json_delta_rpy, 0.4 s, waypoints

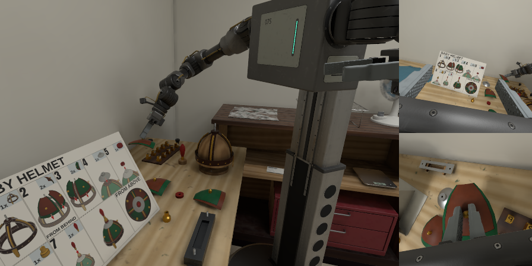R 542 -343 159, 61 15 -78, -5 -97 -23, 12. L 316 399 495, 80 -58 -14, -58 -81 -1, 110. Base. Camera 667 687 524, -34 -88 -33, -93 35 1

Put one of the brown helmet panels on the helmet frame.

{"right": {"position": {"x": -87.9, "y": -20.8, "z": 26.1}, "rotation": {"roll": 6.3, "pitch": -15.4, "yaw": 20.7}, "grip": 0.00}, "left": {"position": {"x": -0.2, "y": 0.0, "z": 0.0}}}
